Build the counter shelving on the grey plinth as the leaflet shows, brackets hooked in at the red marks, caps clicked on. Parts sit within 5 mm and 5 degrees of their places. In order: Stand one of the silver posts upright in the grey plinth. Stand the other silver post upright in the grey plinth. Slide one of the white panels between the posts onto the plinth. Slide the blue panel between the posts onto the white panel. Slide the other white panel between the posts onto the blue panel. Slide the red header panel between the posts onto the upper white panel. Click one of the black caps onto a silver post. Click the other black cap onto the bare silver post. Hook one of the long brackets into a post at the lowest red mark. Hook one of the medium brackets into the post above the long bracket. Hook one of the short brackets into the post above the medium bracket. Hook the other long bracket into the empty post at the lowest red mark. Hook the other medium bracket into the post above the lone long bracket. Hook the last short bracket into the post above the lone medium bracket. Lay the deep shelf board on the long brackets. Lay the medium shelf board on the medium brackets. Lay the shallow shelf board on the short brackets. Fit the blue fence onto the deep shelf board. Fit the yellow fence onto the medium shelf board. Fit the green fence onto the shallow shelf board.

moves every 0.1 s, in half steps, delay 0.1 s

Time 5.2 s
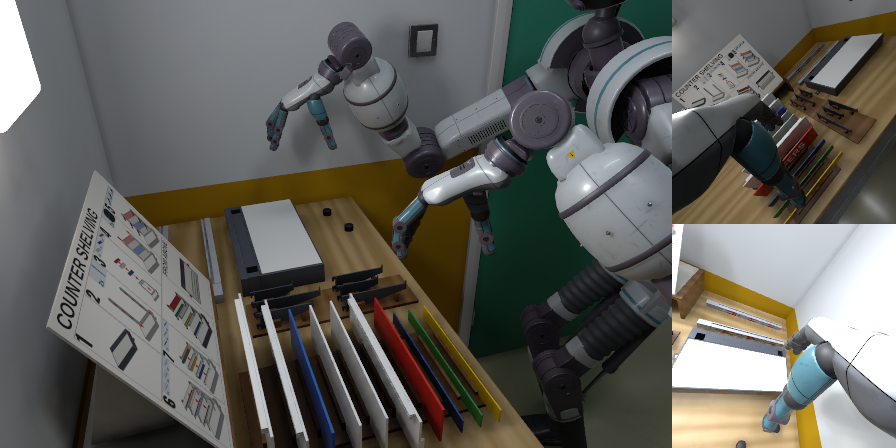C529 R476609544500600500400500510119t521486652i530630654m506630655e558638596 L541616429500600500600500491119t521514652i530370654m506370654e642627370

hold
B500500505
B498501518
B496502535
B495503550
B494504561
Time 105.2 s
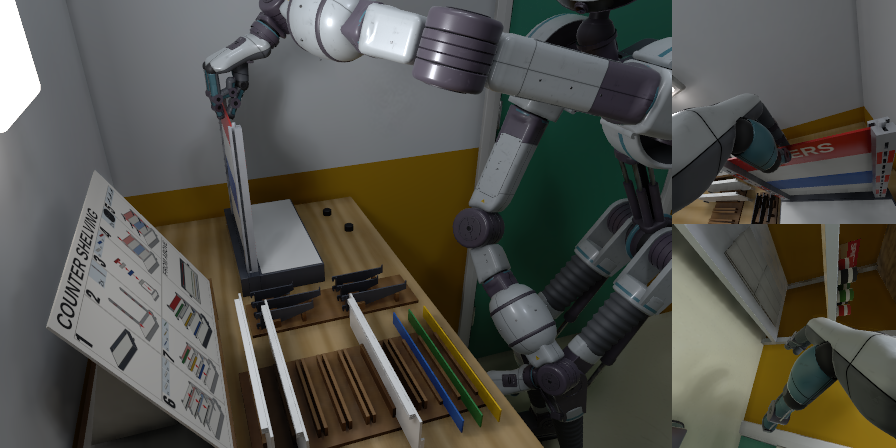C529 R607797525499573568400497502119t521486652i530630654m506630654e597685567 L436582521485599498582514555000t520452652i525431655m509444578e544541451

L500462500t501500500i500500499
L500456500t501502499i500498499
L501462501t501507500i499494500m500501503e506476509
L501478501t501507500i499493500m500501505
Li499496501m500503507
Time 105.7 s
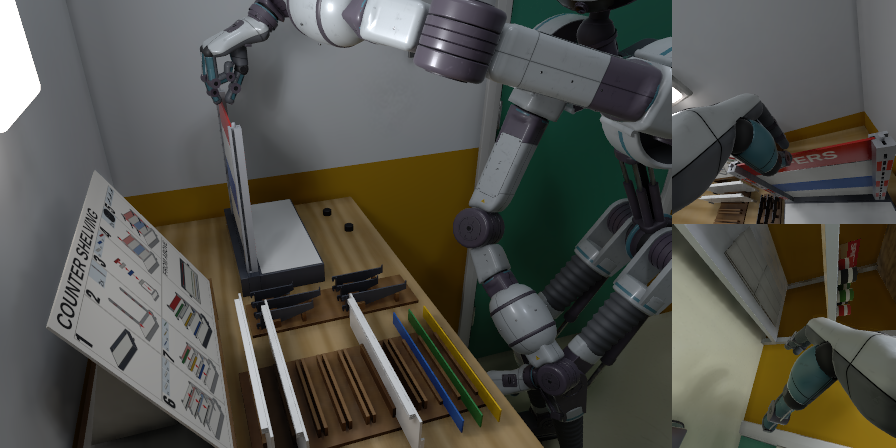C529 R607796525499573568400497502119t521486652i530630654m506630654e597685567 L436572521485599498582514555002t521458652i524425654m509445581e546536453

Lt500501501i499500501m500500508
L497500500i500501500
Li500501500m500500502
Lt500505501i500492501m500501504
Lt499522503i499474503m499501523
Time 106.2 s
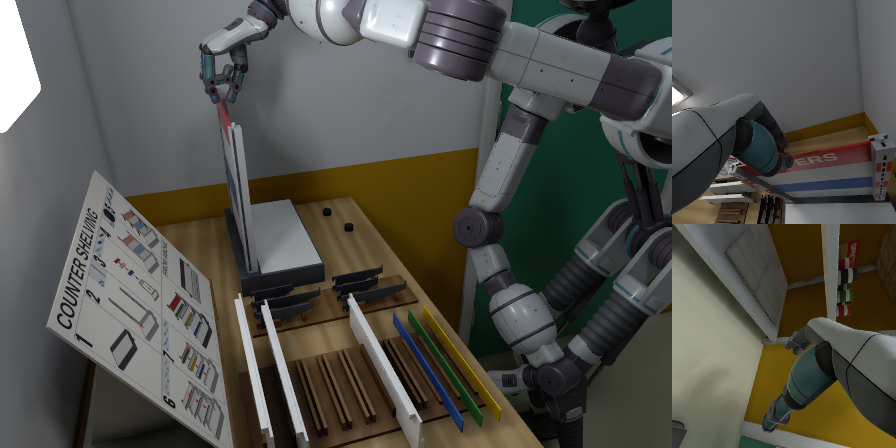C529 R607797525499573568400497502119t521486652i530630654m506630654e597685567 L436573521485599498582514555005t521460654i524423655m509447590e545536453

Lt500541502i505460502m497469555
Lt501545497i510458497m500433557
Lt501533495i509472495m501434535
Li505486496m503454508
Li502493498m501480500
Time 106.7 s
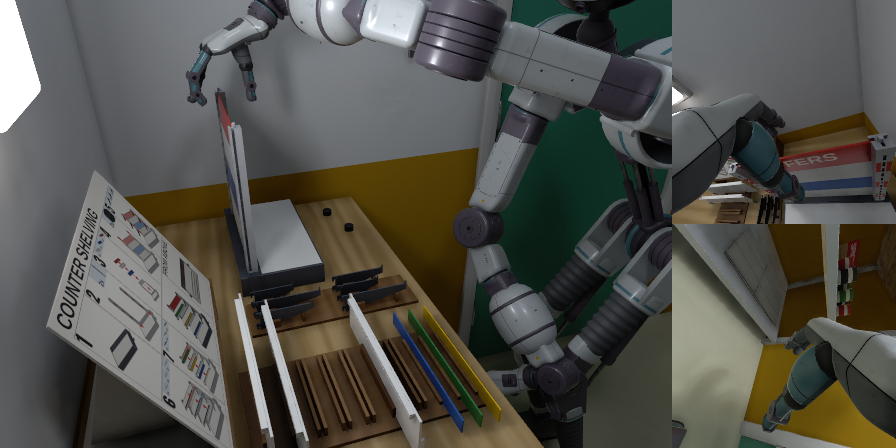C529 R607797525499573568400497502119t521486652i530630654m506630654e597685567 L436573521485599498582514555116t522512652i533374655m508378655e545536453

hold
hold
hold
hold
L520502512497506503500t500493501i500502500m500502500
L541504525493512504500t500489502i500505501m500506500
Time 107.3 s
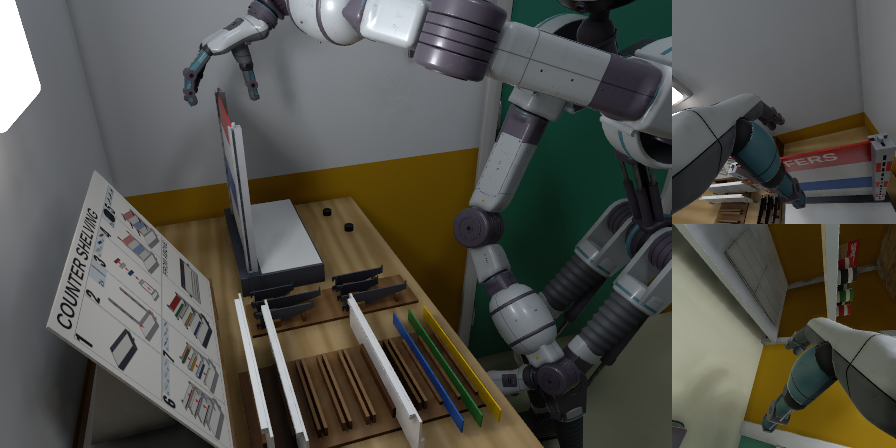C529 R607797525499573568400497502119t521486652i530630654m506630654e597685567 L436573521485599497582514555119t521514652i534370654m509370654e546536452

L559508535490518507500t500488501i500508500m500509500
L571518542490522507500t500489500i500509500m500510500e509492472
L576536549490522504500t500490500i500510500m500510500e507498476
L570550549491522503500t500490500i500509500m500510500e502508484
L560568548494520500500t500489500i500510500m500511500e497518489
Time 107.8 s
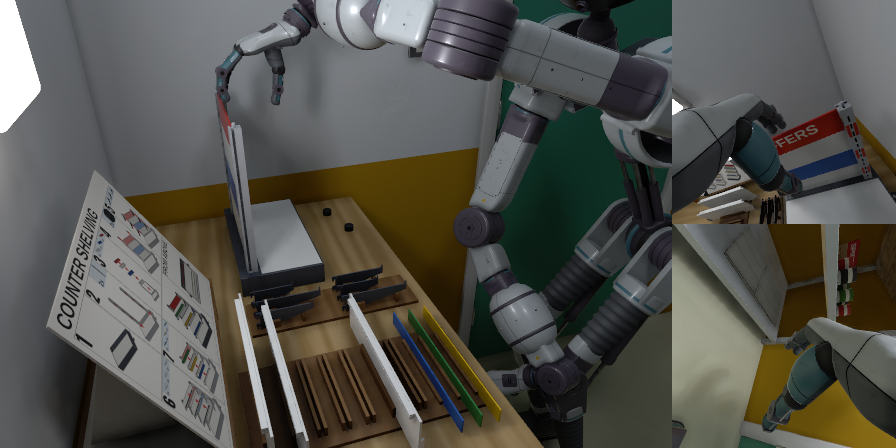C529 R607796525499573568400497502119t521486652i530630654m506630654e597684567 L454578532477597492590524537091t522495653i533385654m509384654e548536445

L552576545499518496500t500489500i500510500m500511500e493528493
L545580540500516494500t500489500i500511500m500511500e490536496
L540588536502514493500t500490500i500511500m500511500e489538500
L538584536503516494500t500492500i500511500m500511500e489536500
L536586537502516493500t500492500i500510500m500511500
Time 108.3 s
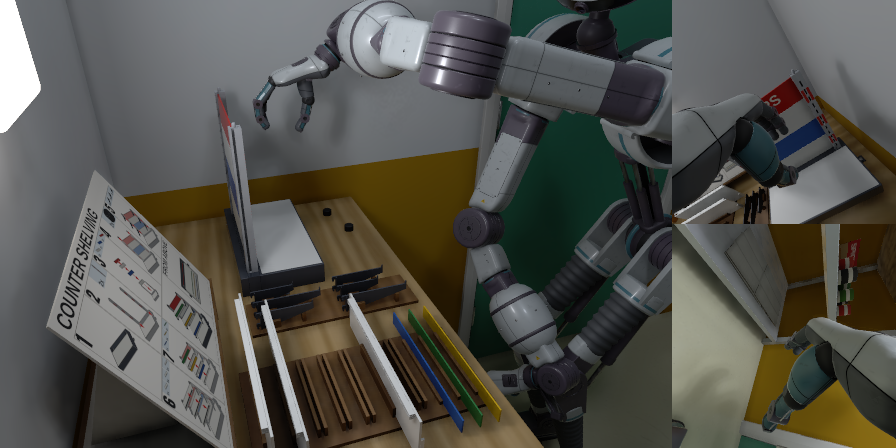C529 R607797525499573568400497502119t521486652i530630654m506630654e597685567 L467600544479598494595522522056t522479653i533402654m509402654e545544445

L535588536502518493500t500492500i500510500m500510500
L536588537502520493500t500496500e490546501
L535586536502520493500t500490498i500506499m500505499e491542503
L535584536502522493500t500501500i500501500m500501500e491546506
L533588537502524493500t500499500i500503500m500503500e493548501
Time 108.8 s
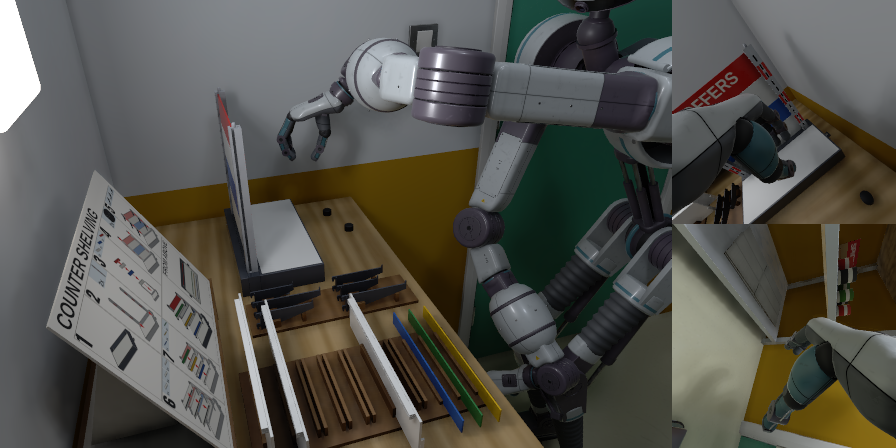C529 R607797525499573568400497502119t521486652i530630654m506630654e597685567 L477624555484599498599516504032t522467652i533415654m509414654e542557446

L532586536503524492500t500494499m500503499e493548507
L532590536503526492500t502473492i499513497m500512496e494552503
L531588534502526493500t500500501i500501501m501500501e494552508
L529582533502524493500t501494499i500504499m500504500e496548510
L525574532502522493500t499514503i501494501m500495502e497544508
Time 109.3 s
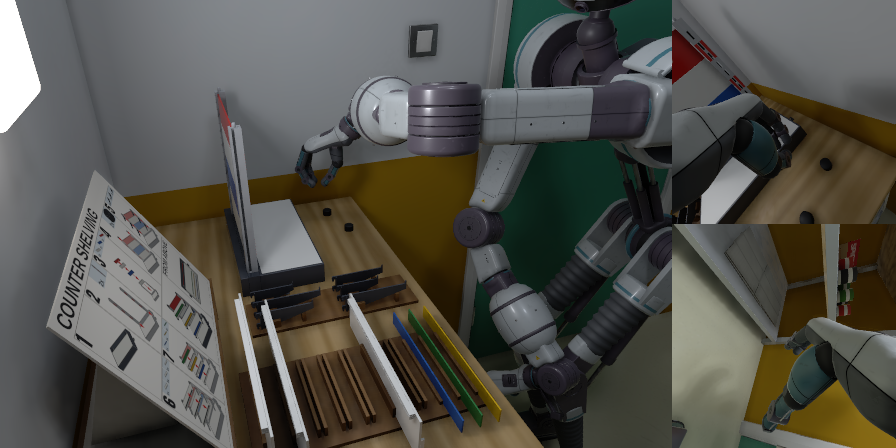C529 R607797525499573568400497502119t521486652i530630654m506630654e597684567 L486648565491600501598509481017t522457651i533421654m509420653e540570448

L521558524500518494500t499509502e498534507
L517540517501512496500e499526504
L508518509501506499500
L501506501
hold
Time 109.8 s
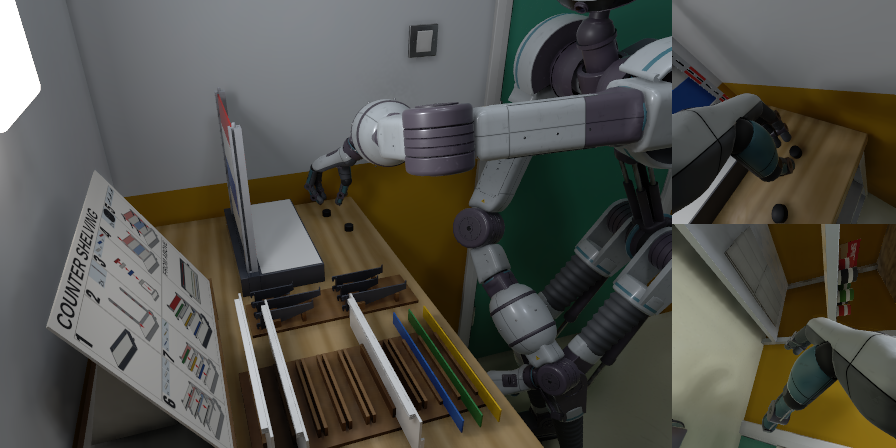C529 R607797525499573568400497502119t521486652i530630654m506630654e597685567 L490660570495600502595505469030t521467653i534417654m509417654e540576450

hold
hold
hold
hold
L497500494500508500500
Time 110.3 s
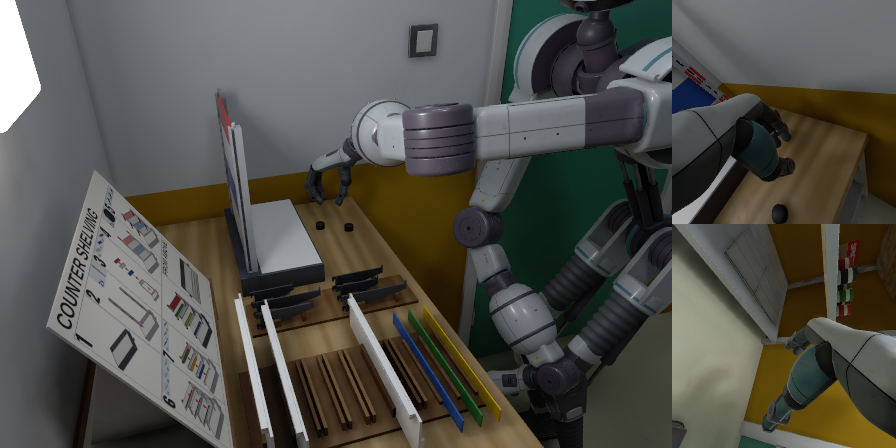C529 R607797525499573568400497502119t521486652i530630654m506630654e597685567 L490660570495600503595505469030t521468653i534417654m509417654e540576450

L495500489500516500500
L492500483500524500500
L492500480500530500500e509486466
L489500477500534500500e510480465
L488500476501534499500e510480468
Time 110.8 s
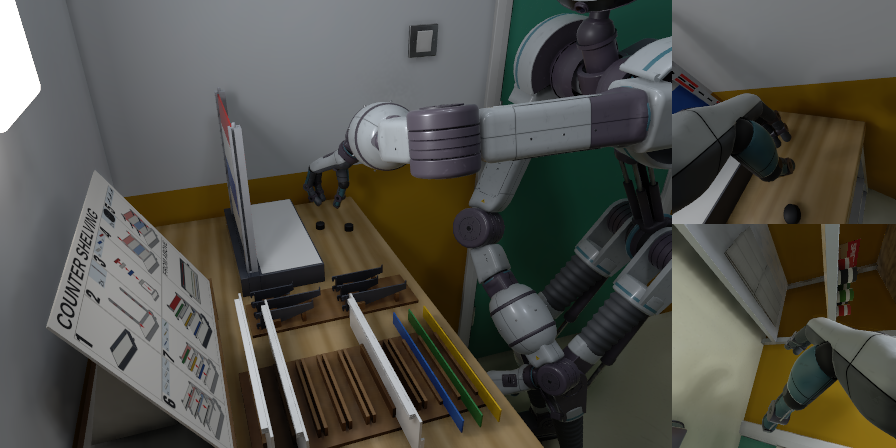C529 R607797525499573568400497502119t521486652i530630654m506630654e597684567 L488660566495600503587505450030t521468654i534417654m509417654e542573443

L488502476501534499500e509480472
L488502476500536500500e509478475
L488500476500536500500e506478483
L488500476501536499500e506474486
L489502477501536499500e504482490
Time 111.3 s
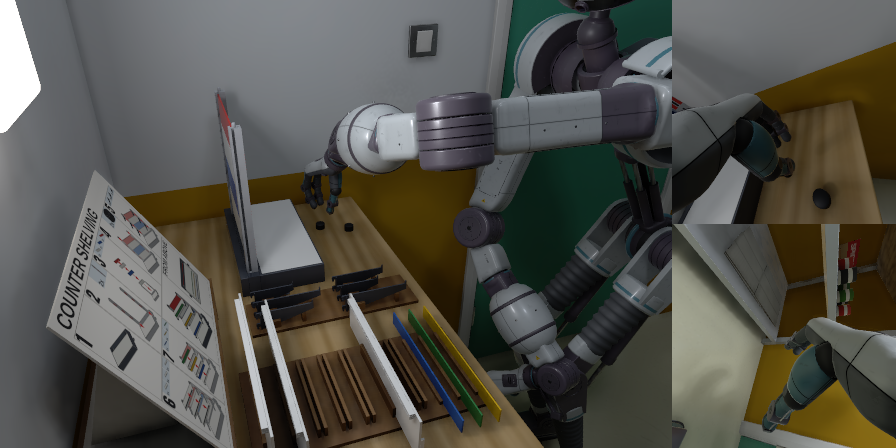C529 R607797525499573568400497502119t521486652i530630654m506630654e597685567 L485660559497600503565505424030t521468654i534417654m509417654e544567437

L486496477500534500500e506494486
L488500479500532500500e504520485
L489502480500530500500e506536480
L492500483500524500500e504538485
L495500489500518500500e503530492
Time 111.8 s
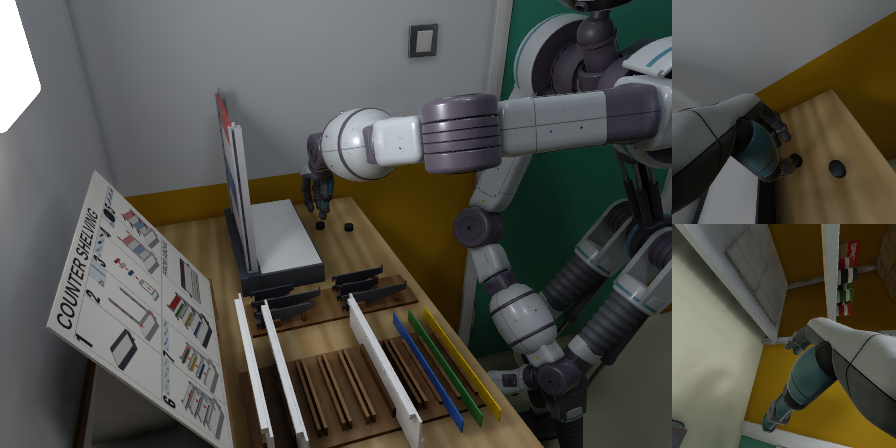C529 R607797525499573568400497502119t521486652i530630654m506630654e597685567 L482660553497600504540505408030t521468654i534417654m509417654e545572433

hold
hold
hold
hold
L504512501
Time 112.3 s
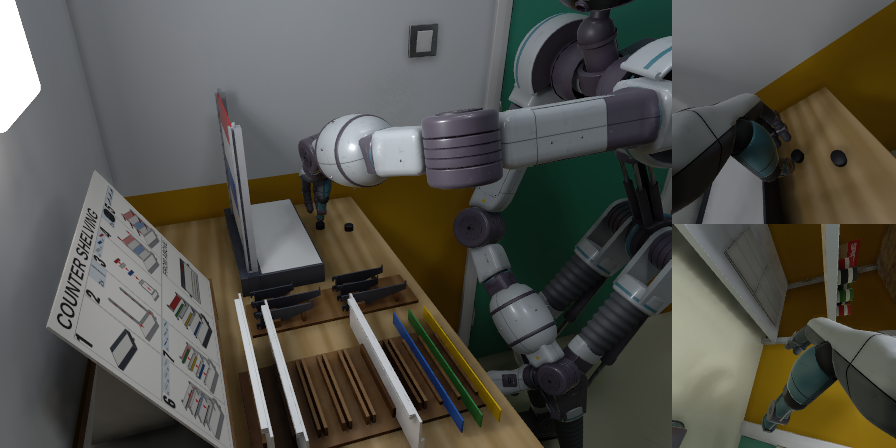C529 R607797525499573568400497502119t521486652i530630654m506630654e597684567 L481660552498600504534505406030t521468654i534417654m509417654e546573432

L510526504500502500500
L510538504
L506540503
L504534501e499512504
L501524501
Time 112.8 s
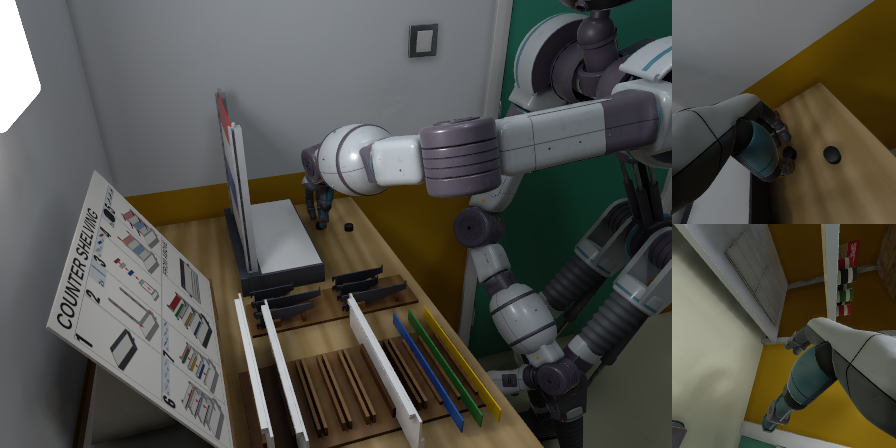C529 R607797525499573568400497502119t521486652i530630654m506630654e597685567 L483669553498600504534505406030t521468654i534417654m509417654e545578433

L500512500
hold
hold
Lt501500500
Lt501497500m500501500
L500508500t500494500i500504500m500504500
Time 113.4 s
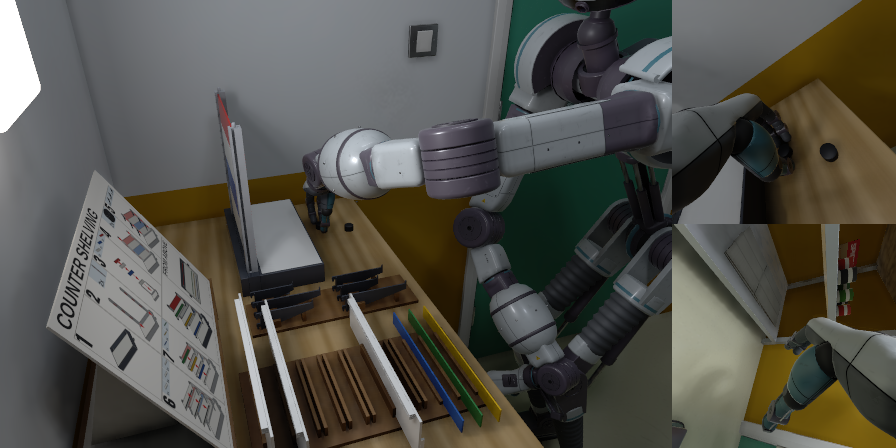C529 R607797525499573569400497502119t521486652i530630654m506630654e597685567 L483670553498600504534504406030t521467653i534417654m509417654e545578434

hold
L499506501t500494499i500504500m500504500
Lt500493499i500504500m500504500
L499504501i500504500m500504500
L499502501i500504500m500504500
